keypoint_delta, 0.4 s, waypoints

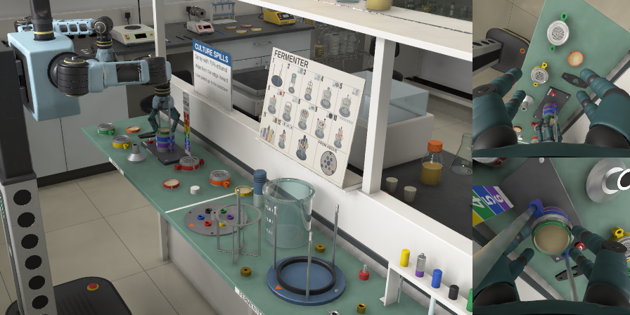R -283 817 2140, 0 100 0, -100 0 2, 54, tips 19 -35 131, 19 35 131, -19 35 131, -19 -35 131. L -527 674 2308, 0 100 0, 56 0 83, 78, tips 19 47 131, 19 -47 131, -19 -47 131, -19 47 131. Base. Camera 925, 0 41 91, 100 0 0

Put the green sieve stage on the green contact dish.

R503354497507501498492500500t500496500i500504500m500504500r500496500 L463653546495500500506501503t500500500i500499500m500500500r500501500 B500500500
